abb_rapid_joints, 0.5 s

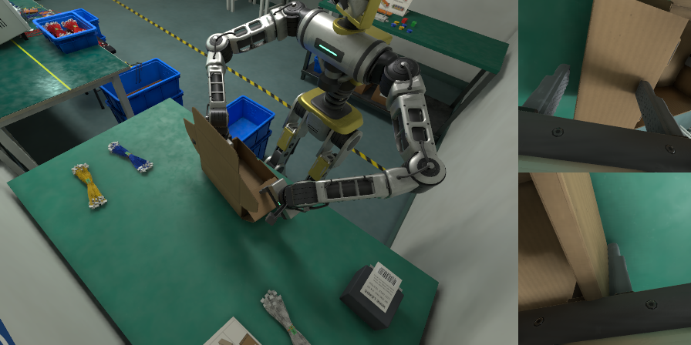R joints 71 24 -98 80 75 -72 60, 466 -101 19, 0 0 -100, 0 -100 0, 9. L joints 65 52 -82 87 102 -62 27, 469 195 85, 0 -49 -87, 0 -87 49, 75. Torso joints 442. Base. Camera 806 457 787, -44 -43 -79, -78 62 9
T_ROB_R: MoveAbsJ [70.6,24.3,-97.5,80.2,74.5,-72.0,59.6], vmax, fine, tool0;
T_ROB_R: g_MoveTo 9.4;
T_ROB_L: MoveAbsJ [65.0,52.0,-82.2,87.4,101.7,-61.9,26.8], vmax, fine, tool0;
T_ROB_L: g_MoveTo 75.2;
Set_torso [442.3];
Set_base [0.0,0.0,0.0];

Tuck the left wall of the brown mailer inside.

T_ROB_R: MoveAbsJ [70.1,24.1,-97.9,79.3,74.2,-71.4,59.0], vmax, fine, tool0;
T_ROB_R: g_MoveTo 8.3;
T_ROB_L: MoveAbsJ [73.3,41.5,-88.2,91.7,87.8,-69.2,48.4], vmax, fine, tool0;
T_ROB_L: g_MoveTo 75.5;
